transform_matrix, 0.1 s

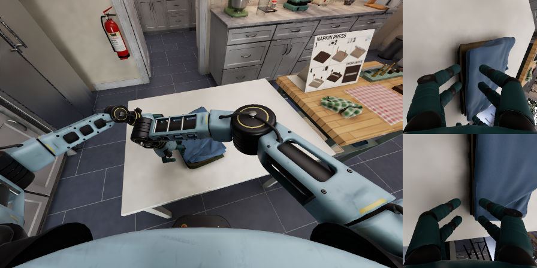R 405 115 83, 16 -27 -95, 47 -82 31, 30, tips 19 -23 131, 19 23 131, -19 23 131, -19 -23 131. L 549 193 86, 32 -56 -77, 37 -67 64, 31, tips 18 23 131, 19 -23 131, -19 -23 131, -19 23 131. Base. Head 0 54. Camera 127 3 622, 58 0 -81, 0 -100 0
right matrix: 0.868 0.472 0.157 0.405 0.497 -0.824 -0.271 0.115 0.002 0.313 -0.950 0.083; gripper: 0.030; thumb: 0.019 -0.023 0.131; index: 0.019 0.023 0.131; middle: -0.019 0.023 0.131; ring: -0.019 -0.023 0.131
left matrix: 0.871 0.375 0.317 0.549 0.491 -0.667 -0.560 0.193 0.002 0.643 -0.766 0.086; gripper: 0.031; thumb: 0.018 0.023 0.131; index: 0.019 -0.023 0.131; middle: -0.019 -0.023 0.131; ring: -0.019 0.023 0.131
base: 0.000 0.000 0.000
head: 0.000 0.949

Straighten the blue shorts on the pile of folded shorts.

right matrix: 0.868 0.477 0.140 0.411 0.497 -0.832 -0.247 0.110 -0.002 0.284 -0.959 0.090; gripper: 0.034; thumb: 0.019 -0.026 0.131; index: 0.019 0.026 0.131; middle: -0.019 0.026 0.131; ring: -0.019 -0.026 0.131
left matrix: 0.871 0.381 0.310 0.551 0.491 -0.678 -0.547 0.191 0.001 0.629 -0.778 0.091; gripper: 0.033; thumb: 0.018 0.025 0.131; index: 0.019 -0.025 0.131; middle: -0.019 -0.025 0.131; ring: -0.019 0.025 0.131
head: -0.002 0.948
